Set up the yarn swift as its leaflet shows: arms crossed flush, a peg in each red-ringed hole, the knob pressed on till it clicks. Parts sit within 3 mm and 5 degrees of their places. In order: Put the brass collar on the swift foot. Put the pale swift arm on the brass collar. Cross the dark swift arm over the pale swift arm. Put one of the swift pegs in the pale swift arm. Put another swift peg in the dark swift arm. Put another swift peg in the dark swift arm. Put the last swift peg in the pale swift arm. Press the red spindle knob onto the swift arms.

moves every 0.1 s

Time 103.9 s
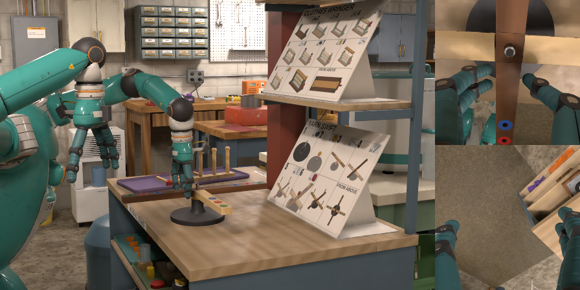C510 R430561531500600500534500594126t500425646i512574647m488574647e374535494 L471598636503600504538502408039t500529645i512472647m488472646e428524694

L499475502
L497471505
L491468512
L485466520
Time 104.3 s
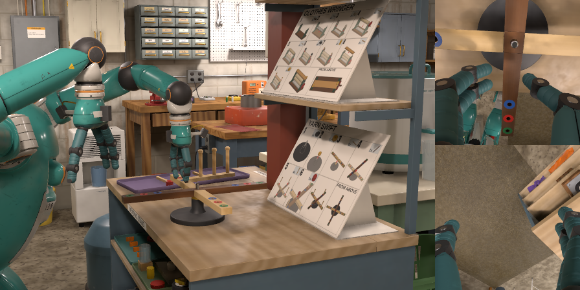C510 R430561531500600500534500594126t500425646i512574647m488574647e374535494 L469586638503600503538502408039t500529645i512472647m488472646e425518697

L482467525e484477527
L482472524e484480525
L487488518
L492503511
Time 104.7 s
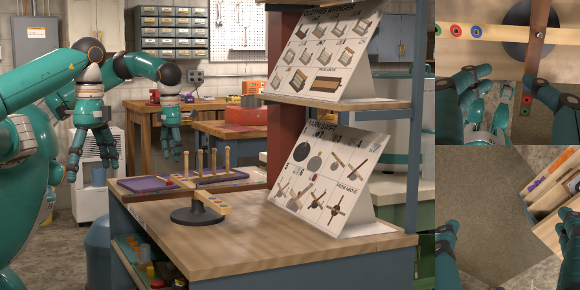C510 R429561531500600500534500594126t500425646i512574647m488574647e374535494 L462575648503600503538502408039t500529645i512472647m488472646e419511708

L496507505
L499503502
hold
hold
hold
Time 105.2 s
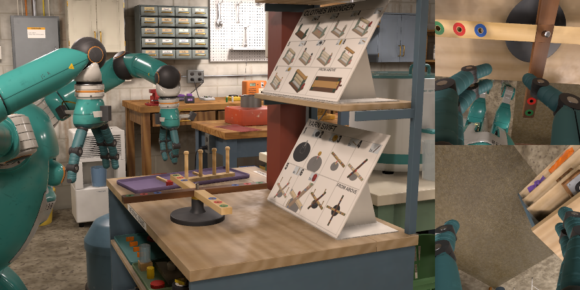C510 R429561531500600500534500594126t500425646i512574647m488574647e374535494 L461577649503600503538502408039t500529645i512472647m488472646e419511709

B500500498
B501501496
B502501495
B502502494
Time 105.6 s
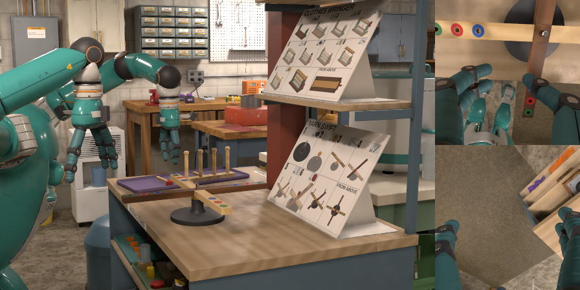C510 R429561530500600500535500594126t500425646i512574647m488574647e373535494 L462577648503600503537502407039t500529645i512472647m488472646e420511709

B502502492
B503502490
B504502488
B505503487
